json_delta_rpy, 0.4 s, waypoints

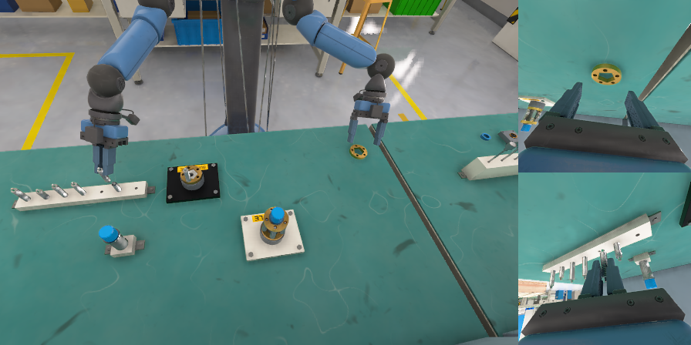R 600 -279 79, 63 -9 -77, 15 99 0, 13. L 365 464 55, 60 1 -80, -2 100 0, 78. Camera 939 123 629, -57 1 -82, -8 99 7

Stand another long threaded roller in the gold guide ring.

{"right": {"position": {"x": -40.3, "y": 138.9, "z": 22.0}, "rotation": {"roll": 0.1, "pitch": -0.6, "yaw": -1.5}, "grip": 0.12}, "left": {"position": {"x": -0.8, "y": 0.4, "z": 0.1}, "rotation": {"roll": 0.0, "pitch": -0.1, "yaw": 0.0}}}
